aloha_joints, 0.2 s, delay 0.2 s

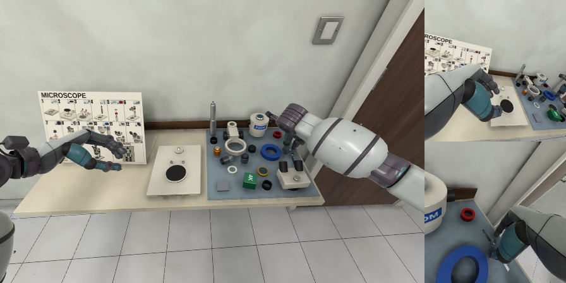R joints 79 48 -57 94 27 -96 95, 798 -391 766, 0 0 -100, 50 -87 0, 17, tips 22 32 153, 23 84 155, 9 54 93. L joints 33 34 15 133 61 -81 48, 594 253 960, 11 -70 -70, -99 -15 0, 32, tips 21 -32 153, 33 -84 155, 9 -84 154. Torso joints 395. Base. Head -3 43. Camera 232 -4 1351, 73 -4 -68, -5 -100 0
[0.579, 0.586, 0.263, 2.328, 1.067, -1.410, 0.833, 0.26, 0.021, -0.032, 0.153, 0.033, -0.084, 0.155, 0.009, -0.084, 0.154, 1.387, 0.838, -0.992, 1.644, 0.472, -1.682, 1.657, 0.14, 0.022, 0.032, 0.153, 0.023, 0.084, 0.155, 0.009, 0.054, 0.093, 0.395, 0.000, 0.000, 0.000, -0.052, 0.747]

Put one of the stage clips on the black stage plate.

[0.579, 0.586, 0.263, 2.328, 1.067, -1.410, 0.833, 0.27, 0.021, -0.032, 0.153, 0.033, -0.084, 0.155, 0.009, -0.084, 0.154, 1.387, 0.838, -0.992, 1.645, 0.473, -1.681, 1.657, 0.07, 0.022, 0.037, 0.153, 0.024, 0.078, 0.155, 0.008, 0.054, 0.093, 0.395, 0.000, 0.000, 0.000, -0.051, 0.747]
